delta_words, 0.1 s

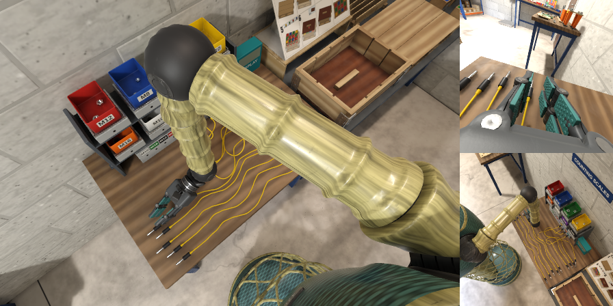R -254 915 167, -68 44 -59, -66 0 76, 23. Camera 984, -2 92 40, 100 2 0

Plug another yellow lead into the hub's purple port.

R left 2 down 5 near 4 ccw 1
